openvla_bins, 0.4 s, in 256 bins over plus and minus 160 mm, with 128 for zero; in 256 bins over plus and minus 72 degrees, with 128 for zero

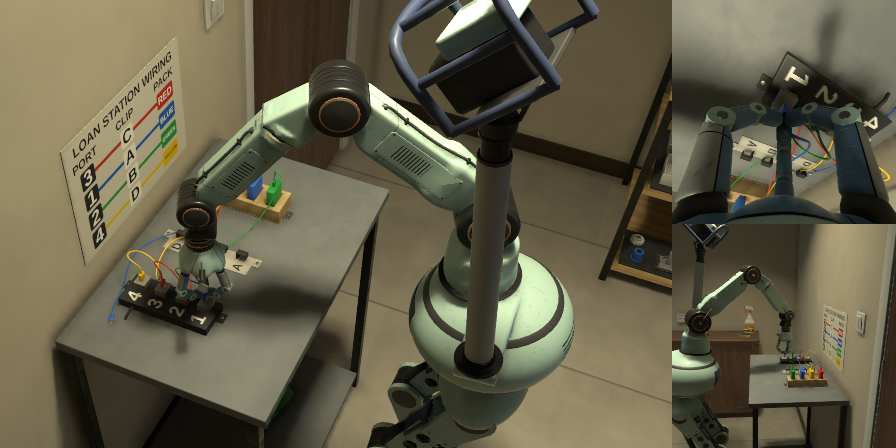R -269 141 1782, -4 71 70, -93 -29 23, 4, tips 0 -11 132, 9 5 132, -8 5 132. Base. Camera 1435, 5 -71 -70

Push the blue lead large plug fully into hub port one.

128 129 128 128 128 128 0 128 132 126 123 125 125 133 126 125 128 128 128
